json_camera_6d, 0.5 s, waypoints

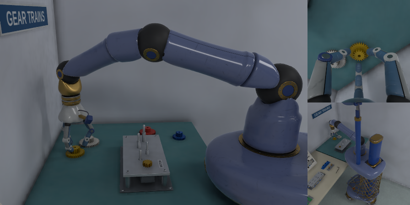R -271 142 941, -1 95 32, -94 10 -32, 44, tips 0 -31 146, 26 15 146, -26 15 146. Base. Camera 478, 2 -95 -32
{"arm": {"position": [-0.271, 0.142, 0.941], "rotation": [0.331, 0.308, -0.892, -0.943, 0.097, -0.317], "gripper": 0.044, "thumb": [0.000, -0.031, 0.146], "index": [0.026, 0.015, 0.146], "middle": [-0.026, 0.015, 0.146]}, "base": [0.000, 0.000, 0.000]}

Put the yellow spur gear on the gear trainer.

{"arm": {"position": [-0.272, 0.156, 0.947], "rotation": [0.331, 0.311, -0.891, -0.943, 0.092, -0.319], "gripper": 0.043, "thumb": [0.000, -0.028, 0.146], "index": [0.024, 0.014, 0.146], "middle": [-0.024, 0.014, 0.146]}, "base": [0.000, 0.000, 0.000]}
